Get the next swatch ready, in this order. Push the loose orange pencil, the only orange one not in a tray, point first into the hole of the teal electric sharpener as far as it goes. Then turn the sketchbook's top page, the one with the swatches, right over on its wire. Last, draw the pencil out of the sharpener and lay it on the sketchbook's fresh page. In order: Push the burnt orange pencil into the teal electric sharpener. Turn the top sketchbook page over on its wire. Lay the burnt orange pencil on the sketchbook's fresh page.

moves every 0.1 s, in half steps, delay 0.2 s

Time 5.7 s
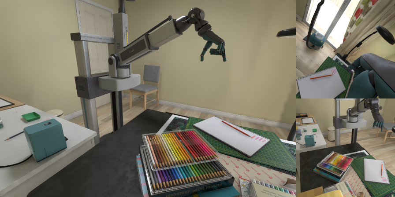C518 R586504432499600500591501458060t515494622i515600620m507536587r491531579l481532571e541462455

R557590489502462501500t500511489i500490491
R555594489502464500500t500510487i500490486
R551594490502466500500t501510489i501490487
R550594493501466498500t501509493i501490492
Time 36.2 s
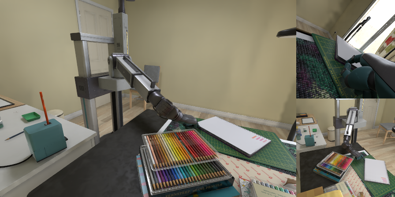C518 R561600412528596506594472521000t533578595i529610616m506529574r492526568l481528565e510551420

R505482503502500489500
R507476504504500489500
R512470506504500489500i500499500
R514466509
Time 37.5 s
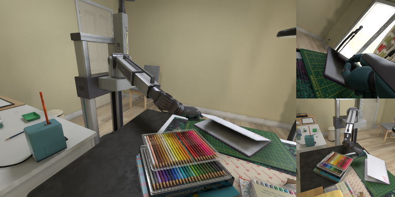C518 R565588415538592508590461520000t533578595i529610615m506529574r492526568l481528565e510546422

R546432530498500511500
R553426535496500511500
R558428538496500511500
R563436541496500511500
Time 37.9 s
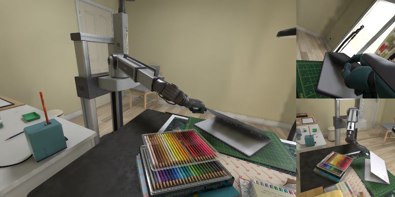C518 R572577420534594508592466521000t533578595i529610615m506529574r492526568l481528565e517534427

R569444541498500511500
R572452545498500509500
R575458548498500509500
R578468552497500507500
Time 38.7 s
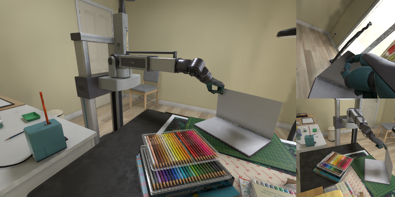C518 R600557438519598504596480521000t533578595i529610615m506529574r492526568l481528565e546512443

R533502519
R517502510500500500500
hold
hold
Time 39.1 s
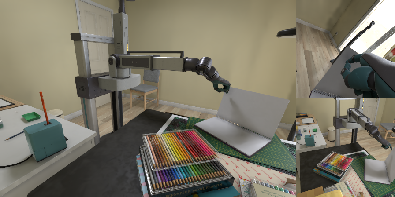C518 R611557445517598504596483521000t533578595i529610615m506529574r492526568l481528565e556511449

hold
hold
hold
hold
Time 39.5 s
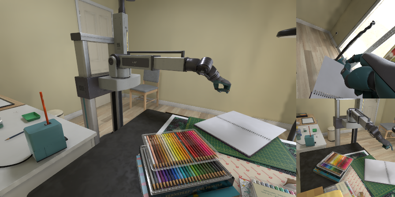C518 R611557445517598503596483522000t533578595i529610615m506529574r492526568l481528565e557511449

Rt499493507i497499501m500500501
Rt496469523i493497502m500502504r500501502
Rt492444529i490495503m501503507l501501501
Rt487428520i490494503m501506510r500503506l501502503
Rt487445507m500505508l501502503
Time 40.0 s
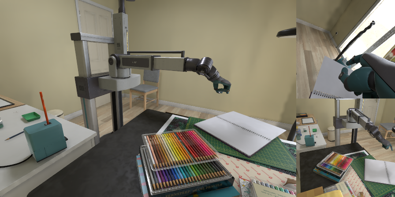C518 R611557445517598503596483522000t531561610i524608617m506530577r492527569l481528565e557511449

Rt489463498m500504505
Rr500501502l501501502
Ri499500500m500501501r499501502
R497502495t499499499i499499500r499502503l501502503
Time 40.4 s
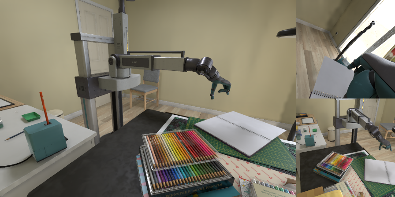C518 R611557445517598503596483522059t516495624i516603619m506536586r492529575l481530568e557511449

R483504479506506499500t500504499i499496501
R466508461512512499500t500508499i500493502
R445512439518518498500t500510500i500491503
R427514425522524497500t500509499i500491502
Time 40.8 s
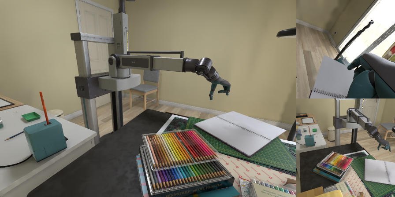C518 R609557443518598505597482518060t515494622i515601619m506536586r491531578l482532570e555512448

R418514420523526495500t500510494i500491497
R414514423521526495500t500510488i500490490
R413514424523526495500t500509487i500490485
R411512428523526493500t501509490i501490487
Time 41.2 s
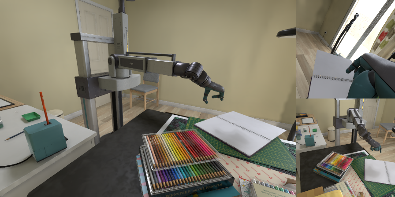C518 R594560428523596517597477499040t515507618i515588620m506536586r491531578l482532571e541516436

R410508431523526493500t502509494i502490493
R407508433522528491500t502510495i502490497
R403508436522528491500t501508498i501496499
R402506439522528491500i501494498m500500499r500500499l501500499
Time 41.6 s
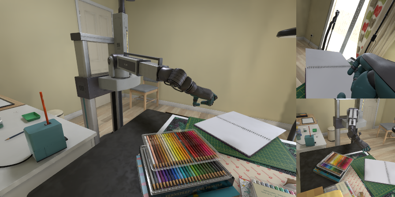C518 R575562414533590528593474476022t517519606i517575606m506536586r491531578l482532571e521522425

R401504443522526489500t500501500i500499500m500500501r501500500l501500500
R400504447520526489500t500502499i500497500m500500501r501500500
R400502449520526487500i500500501r499500500
R398502452520528487500t500505498i501493498m500499498r499499498l501500499
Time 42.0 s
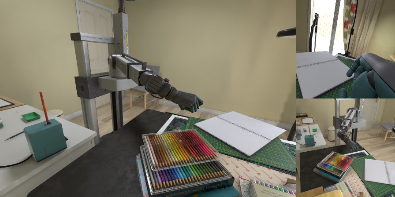C518 R554563401546582534584472454013t517525604i518570605m506536587r492531578l482532570e499527418

R395502456521528485500t500499500i500499500m500500499r499500500l500501500
R392498461519528485500t500501500i500498499
R393496465519526483500t500499501i499502501m500501501
R392498468519526483500
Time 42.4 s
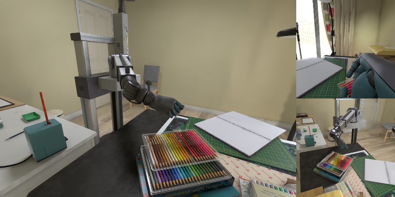C518 R532562392562571534569472434009t517527603i518567604m506536586r491531578l482532570e477532415

R393496471517526484500
R392494476516526482500
R393494480516526482500
R391494482514526482500
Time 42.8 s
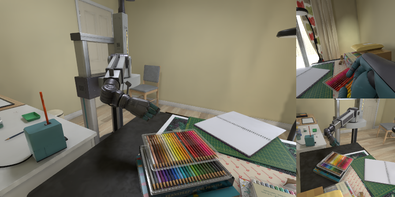C518 R509561385576558529551473418010t517527604i517568605m506536587r491532578l481533570e456536416

R390494486514526480500
R391492490512526479500
R392492494512526479500
R391490499512526479500
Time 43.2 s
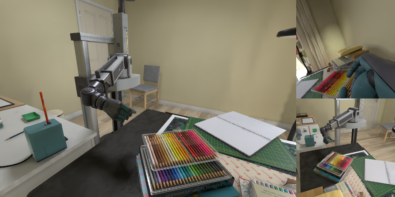C518 R486559382589543518530477408010t517527604i517568605m506536587r491532578l481533570e436540420

R392490503510526479500
R391490507509526477500
R392490511509526477500
R393488515507524478500
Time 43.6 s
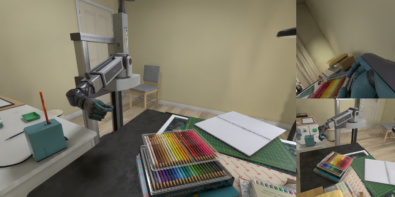C518 R465556381596529505511480403010t517527604i517568605m506536587r491532578l481533570e419543428

R393488519505524478500
R394488522505524476500
R396488528503526477500
R398488530503524477500
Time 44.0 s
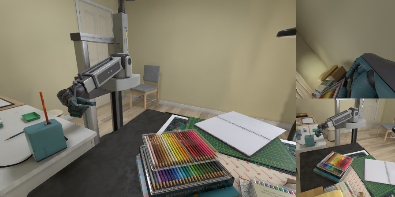C518 R439553384598511486487486402010t517527604i517568605m506536587r491532578l481533570e404546438

R398488530501524477500
R397488526501524477500
R396492510500520482500
R397496489499516486500
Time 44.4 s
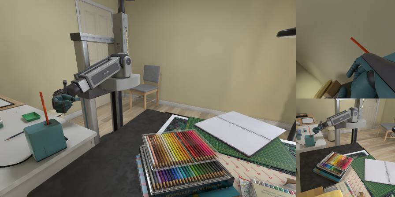C518 R416550390595494468468491406010t517527604i517568605m506536587r491532578l481533570e392549450

R405500461498510492500
R418502439499504496500
R456504432
R493502436
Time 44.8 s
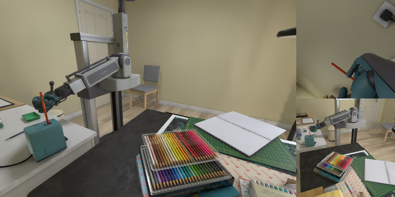C518 R394549386590486459458494410010t517527604i517568605m506536587r491532578l481533570e379552451

R523500456
R533498474
R524498490
hold
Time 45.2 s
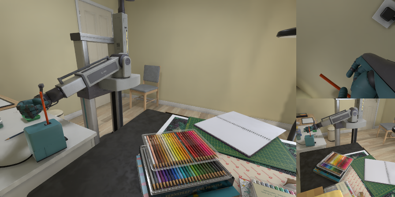C518 R393550375590486459458494409010t517527604i517568605m506536587r491532578l481533570e374553439

hold
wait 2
R504500499
R506498501
hold
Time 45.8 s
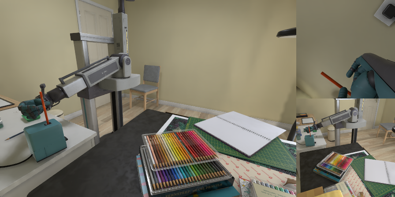C518 R395550374590486459458494410010t517527604i517568605m506536587r491532578l481533570e376553438

hold
hold
R513498493
R524496488
R528494487
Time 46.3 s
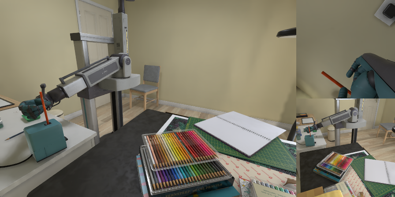C518 R395550374590486459458494410010t517527604i517568605m506536587r491532578l481533570e376553438

R524494490500502500500
R521496491
R515498492
hold
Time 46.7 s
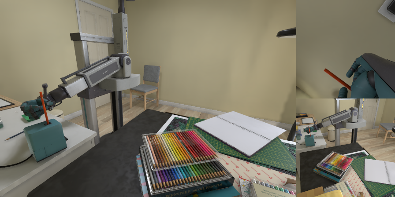C518 R400549372590486459457494410010t517527604i517568605m506536587r491532578l481533570e380552436

hold
hold
R502498501502498500500t500503500i500497500
R505498503t500505500i500495499
Ri500495499
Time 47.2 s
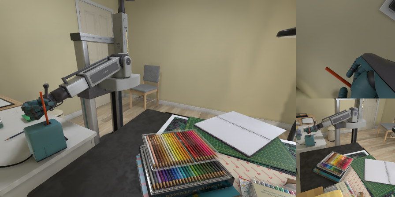C518 R401549371590486458457494410010t517527604i517568605m506536587r491532578l481533570e382552436

R502500501i501495499
Rt500502500i500495499
Ri500496499
Rt500502500i500496499
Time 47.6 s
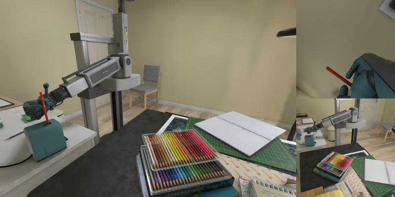C518 R402548371590486459458495410003t517532604i518563604m506536587r491532578l481533570e382552436

Rt500503500i500496499
Rt500504500i500496499
Rt500504500i500496499
Rt500504500i500501501
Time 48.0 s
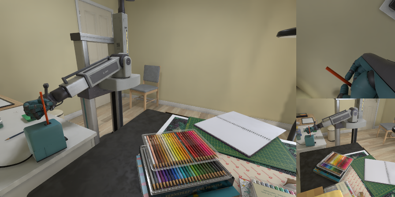C518 R401549371590486459458495410000t517534604i519558603m506536587r491532578l481533570e382552436

Rt501502498i501497499r500500499l501500500
Rt502508494i502491494m500498496r501499496l501499497
Rt502513491i503486490l502499496
Rt502514491i503487490m500498496r500499496
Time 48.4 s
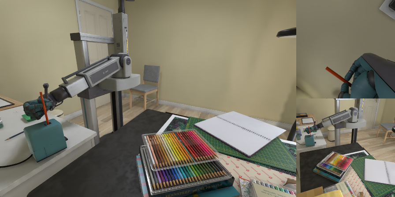C518 R401549371590486459458495410000t517537605i519557604m506536587r491532578l481533570e382552436

Rt502515491i503486490m500498496r500499496l502500496
Ri503487491m500498496r500499496l501499496
Rm500499496r500499496l501499496
Rm500499496r500499496l501499496
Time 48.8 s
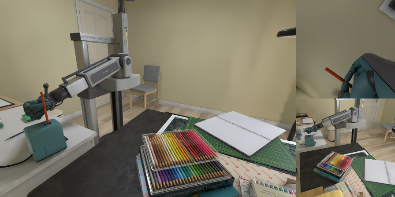C518 R401549371590486459458495410000t518539603i520553602m506534582r492530574l483531566e382552436

R500494502m500499496r500499496l501500496
R499488502m500499496r500499496
R499478502m500499496r500499496l500500498
R500472502i503487490m500500496r500500496l500500498
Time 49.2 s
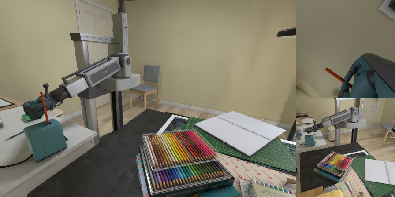C518 R401549371590486459458495410000t518539603i520554602m507533577r492529570l483530561e382552436

R502466500
R504460499
R504458501m500500498r500500497
R504460501
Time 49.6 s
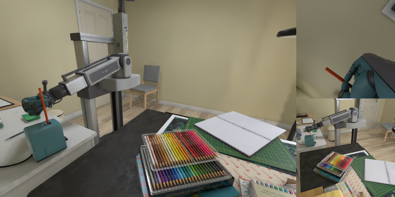C518 R401544371590486459458495409000t518539603i520554602m507532572r492529565l483530557e381548436

R502460500
R502466500
R502478501
hold
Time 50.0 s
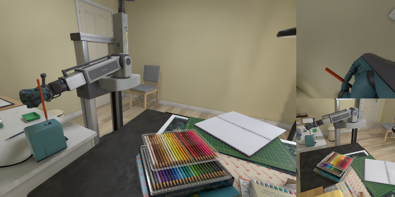C518 R401535371590486459458495409000t518539603i520554602m507532570r492528564l483530556e382540437

hold
R502500500
R504496499
R507476496
R519456494501496504500
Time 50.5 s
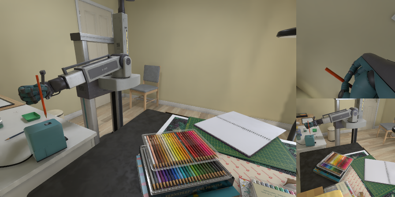C518 R401533371590486459458495410000t518539603i520554602m507532570r492528564l483530556e382538437

R551456480502490510500
R585472468504484516500
R604494462503480520500
R608510463503480520500
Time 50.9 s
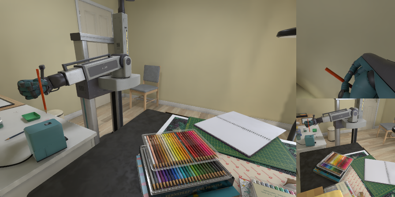C518 R406526369592489462461494408000t518539603i520554602m507532570r492528564l483530556e384532434

R609518466503480520500
R611522472501480520500
R610522477501478520500
R612524478501478522500
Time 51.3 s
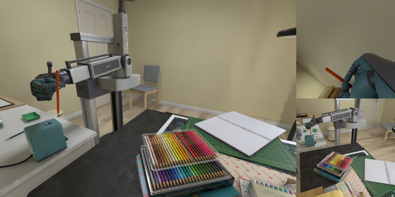C518 R428527362597503475476492403000t518539603i520554602m507532570r492528564l483530556e396528423

R613524482499478523500
R614522486497478521500
R615520490497478521500
R615522492497478521500
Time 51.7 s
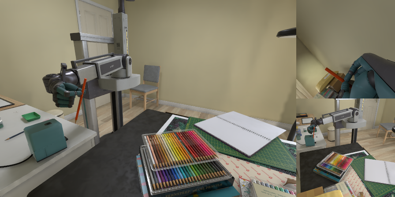C518 R451533358598517491493490401000t518539603i520554602m507532570r492528564l483530556e410527413

R615522498497478521500
R613522500497478521500
R614520504495478522500
R615520508495478522500
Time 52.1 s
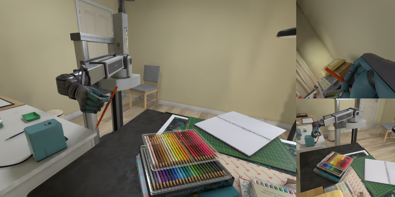C518 R472537356595530504509488401000t518539603i520554602m507532570r492528564l483530556e427525405

R614520513492478520500
R612520515492478520500
R613520519492476520500
R614520523492476520500
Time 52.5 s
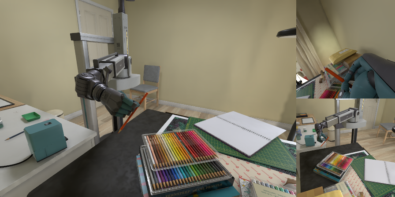C518 R498543358586546520529487405000t518539603i520554602m507532570r492528564l483530556e446524399

R615520525490476519500
R612518530490476519500
R610518532490476519500
R611518536488476519500
